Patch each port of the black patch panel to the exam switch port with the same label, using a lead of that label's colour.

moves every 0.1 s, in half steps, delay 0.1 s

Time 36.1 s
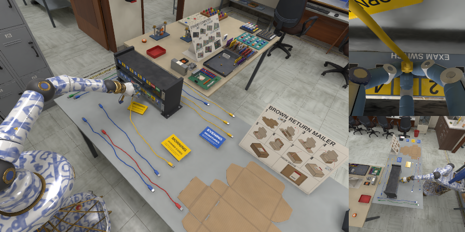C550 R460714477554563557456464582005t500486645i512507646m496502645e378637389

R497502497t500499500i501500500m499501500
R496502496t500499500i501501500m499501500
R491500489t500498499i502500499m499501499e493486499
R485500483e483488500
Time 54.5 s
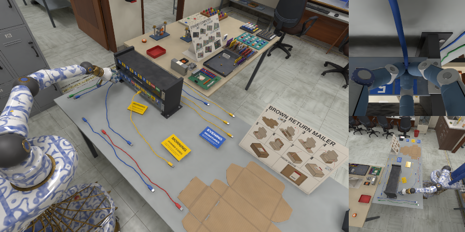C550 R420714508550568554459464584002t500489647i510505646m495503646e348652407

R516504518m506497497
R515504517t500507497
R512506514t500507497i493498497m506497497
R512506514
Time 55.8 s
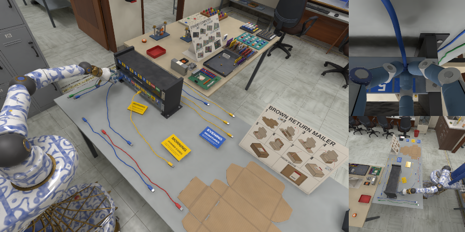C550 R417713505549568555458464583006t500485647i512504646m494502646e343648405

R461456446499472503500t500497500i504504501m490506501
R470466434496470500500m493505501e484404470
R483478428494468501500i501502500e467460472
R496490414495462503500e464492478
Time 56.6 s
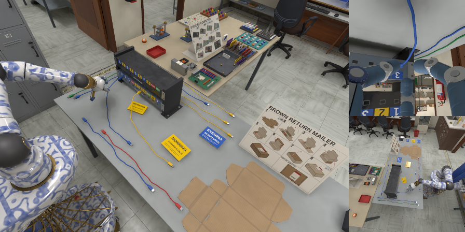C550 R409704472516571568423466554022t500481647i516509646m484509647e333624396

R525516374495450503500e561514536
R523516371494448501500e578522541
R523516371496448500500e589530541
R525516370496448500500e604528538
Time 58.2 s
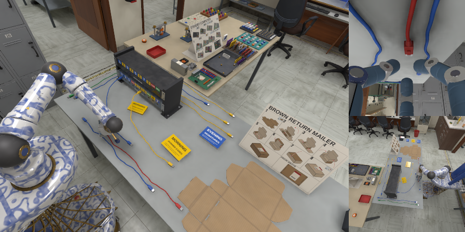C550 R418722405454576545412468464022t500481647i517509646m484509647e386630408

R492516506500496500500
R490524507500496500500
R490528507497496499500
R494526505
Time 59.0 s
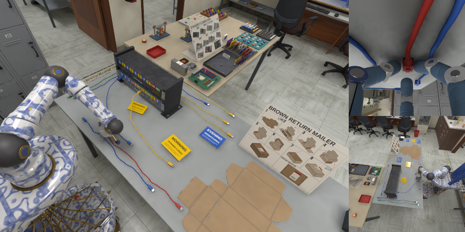C550 R416730407452577543414468461020t500483646i516510646m484509647e386636409

R497508499t500503501i497498501m505497500
hold
Ri498497501
Rt500496501i503499500m505497499
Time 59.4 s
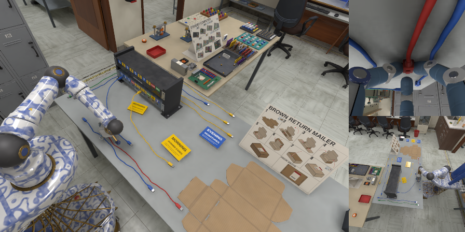C550 R416731407452577543414468461014t500487646i513510646m486508647e386636409

Rm505497500
hold
Rm504498500
Rt500499501i499497499m504498498
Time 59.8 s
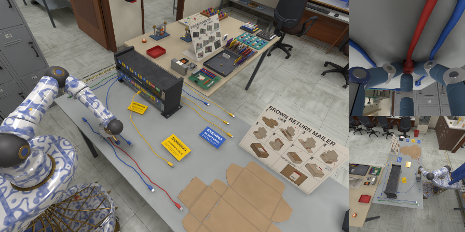C550 R416731407452577543414468461011t500486645i514510646m491505647e386636409

Rt500506498i490492495m511494493
Rt500512494i483488489m518490486
R500498500t500514493i481487488m520489485
R500488500m518490487
R500476500t500511494i486490491m514492490
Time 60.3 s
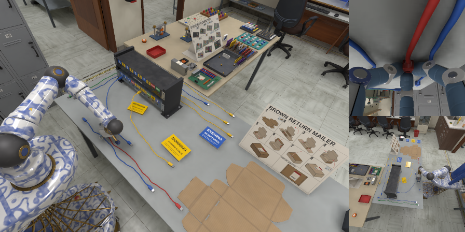C550 R416731407452577543414468461006t500487645i512509645m495503645e386636409

R499466498t500508496i489491494m510494494
R499464498
R500466500e489478497
R500474500i489491493m510494493e490486498
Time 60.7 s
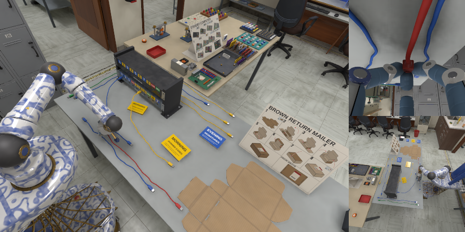C550 R415724407452577543414468461006t500487645i512509645m495503645e384631408

R500488500
hold
hold
hold
R498488505500506500500
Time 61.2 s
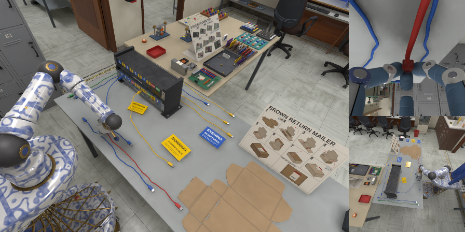C550 R415721407452577543414468461006t500487645i512509645m495503645e383629408

R496476513500514500500
R488468533502524499500t500510495i489490493m509494494
R479466559503532501500e443458489
R469472591503540501500e417454484
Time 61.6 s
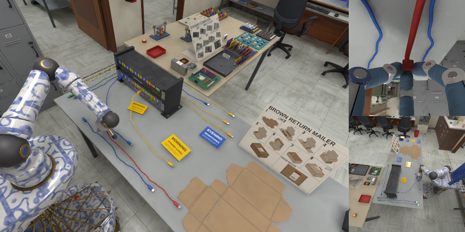C550 R414717411457577548410468470006t500487645i512508645m495503645e379623407

R462480613502546499500e402454477
R457484622502548499500i488490492m510493493e398458470
R457484624503548501500t501512494i486488491m512492492e401466466
R457486622504548500500t501514492i484487489m514491490e412476465
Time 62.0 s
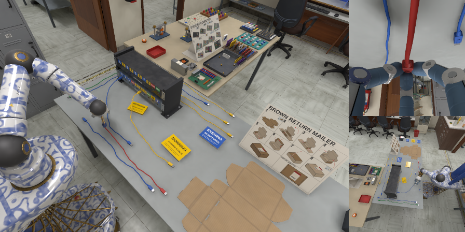C550 R407712434474576560405468500006t500487645i512508645m495502645e360614403

R458486619504548498500m514491489e421484465
R457486622504548498500t501515491e429490467
R458486623503548496500t501515492e443498473
R473484609503548496500e466500482
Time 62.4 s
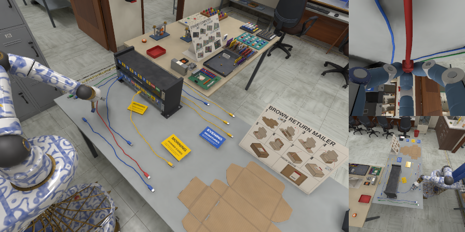C550 R399709460497575566411468532006t500487645i512508645m495502645e343610395

R497482590504548498500t501514492i483486488e490498494
R539480554504548498500e515494503
R577482523503548496500e535490511
R603486498501546497500e548486513
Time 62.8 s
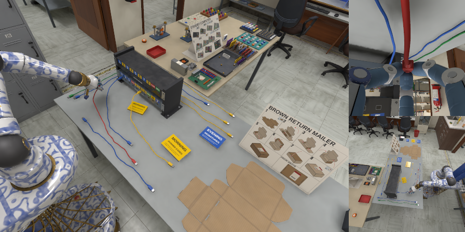C550 R400706479521574564427468561005t500487645i512508645m495502645e341609394

R613490488501544497500e560486516
R610500490501538497500t501512494i487487491m510493493
R601514499501532497500t501511494i489488492m508494494
R582528518502522499500t501510495i490489493m506495495
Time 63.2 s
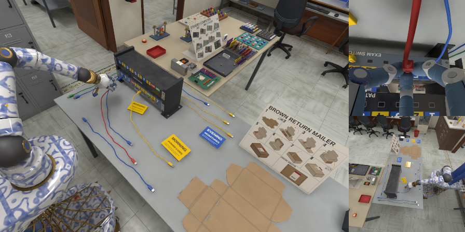C550 R423704477542573554450469581006t500487645i512508645m495502645e354607397

R562538533502510499500t501512493i488488491m509493493
R546536537499504498500t501514493i486487490m511492492
R533528533t501515491i484486488m513491490
R524514524t501515491
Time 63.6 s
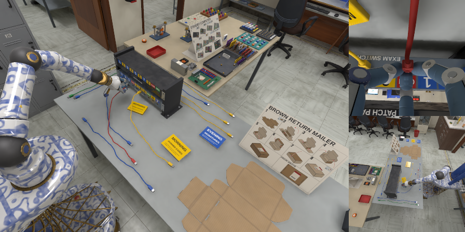C550 R438712483548572549458469586006t500487645i512508645m495502645e372612403

R512506514t501515491
R504500507t501511494i490489493m506495496
Rt501511495m505495496
Rt501511494
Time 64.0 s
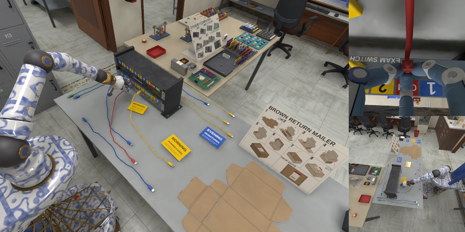C550 R441714486548572549458469586006t500487644i512508645m495502645e380614404

R500500500t501511494
hold
R505502504504500500500
R507502510507500501500
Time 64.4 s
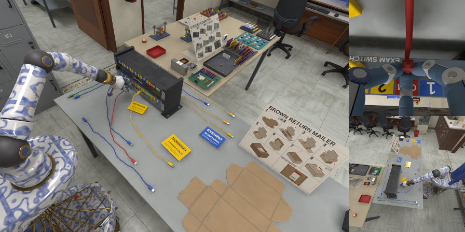C550 R442714486548572549458469586006t500487645i512508645m495502645e380614404

R507500514507498501500
R511500512t501512494m505496497
R511500512503500501500
R512500510
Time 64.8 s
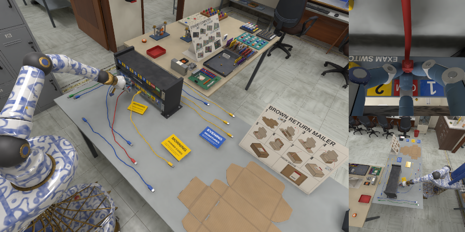C550 R443714489547570553458465584006t500487645i512508645m495502645e376618405

R509498509
R508500507t501513493i487487491m506495496
Rt501515492i485486490m509494494
R505500504t501517491i483485488m510493493
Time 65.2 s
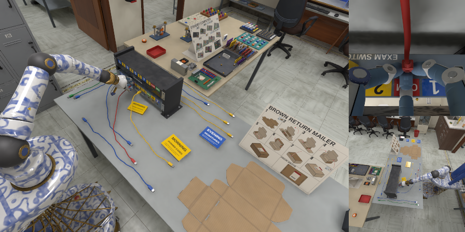C550 R445714490547570553458465584006t500487645i513508645m495501645e381618405

Rt501517490
Rt501516491
R502502504t501512493i487489491m507495495
R500502500t500504498i495496497m502498498
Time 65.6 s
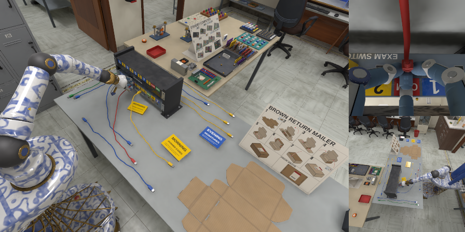C550 R445714491547570553458465584005t500487645i513507645m496501645e381618405

R498502496t500499500i501500500m499500500
R498502496t500499500i501501500m499501500
R495502496t500498500i502501500m498501500
R490502489
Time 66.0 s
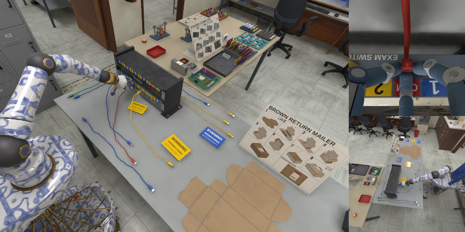C550 R445714490547570553458465584009t500485645i514509646m494502645e379618405

R485502485
R483500484
R486500487i499499500m503499498
R492500493i498498500
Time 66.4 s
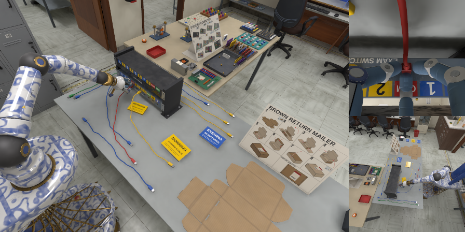C550 R442715487547570553458465584012t500483645i515509645m492503646e372619406

Rt500502500m502499499
Rt500503500m501499500
hold
Rt500499501i500500501m497502501
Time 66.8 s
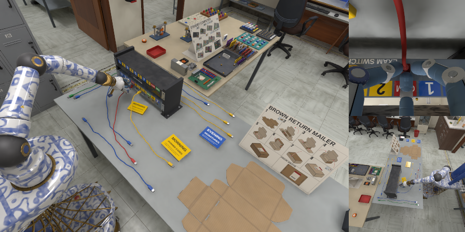C550 R441714487547570553458465584008t500486645i513507645m493503645e369620406

Rt500501501i498499501
Rt500502501m497502501
Rt500503501i496498500
R500500500t500504501i496498500m499501501
Rt500498500i496498500
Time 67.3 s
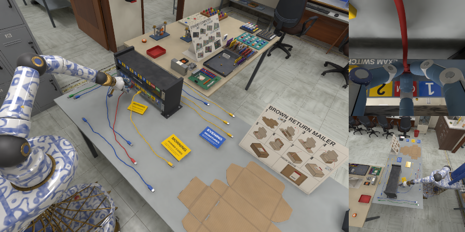C550 R441715487547570553458465584008t500487646i512506646m491505646e369620406

Ri496498500
Rt500511494i487493492m513493492
Rt500523487i477487481m525486481
Rt500519491i480489485m520489486
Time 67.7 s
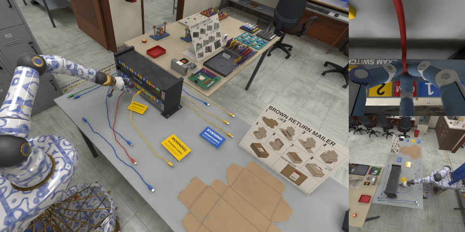C550 R441715487547570553458465584005t500487646i508504647m492504646e369620406

Rt500511495i486493491m511494493
R505502504t500509495i487493491
R509502509t500499501i498499500m498501502
R514502513t500509495i485492491m511493493
